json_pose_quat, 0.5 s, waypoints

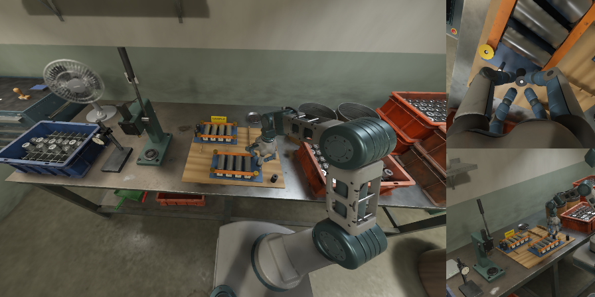R 489 7 907, 3 -2 -100, 96 -27 4, 30, tips 0 -25 157, 24 0 156, 0 24 156, -24 0 157. Base. Head 4 50. Camera 17 169 1543, 64 5 -77, 8 -100 0
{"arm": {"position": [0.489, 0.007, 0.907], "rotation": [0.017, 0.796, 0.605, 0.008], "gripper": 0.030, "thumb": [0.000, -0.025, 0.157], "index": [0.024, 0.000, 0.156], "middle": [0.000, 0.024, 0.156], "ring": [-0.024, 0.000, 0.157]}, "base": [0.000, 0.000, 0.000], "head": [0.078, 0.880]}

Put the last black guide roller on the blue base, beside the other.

{"arm": {"position": [0.413, -0.049, 0.919], "rotation": [0.000, 0.713, 0.701, 0.003], "gripper": 0.025, "index": [0.025, 0.000, 0.157], "middle": [0.000, 0.025, 0.157], "ring": [-0.025, 0.000, 0.157]}}
